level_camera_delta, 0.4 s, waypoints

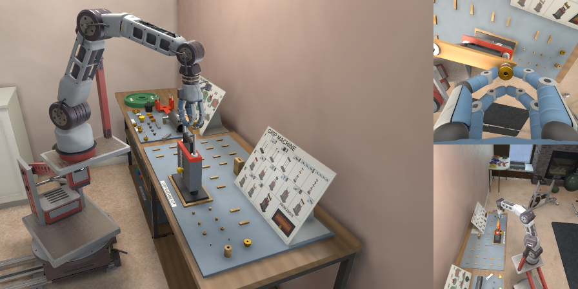R -80 441 1069, 0 100 0, 65 0 -76, 20, tips 18 -17 147, 18 18 146, -18 6 142, -18 -6 143. Base. Camera 798, 2 44 90, 100 -4 0

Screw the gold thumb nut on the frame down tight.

R497500516501611500485t500515494i500481493m500492496r500508496 B500500500
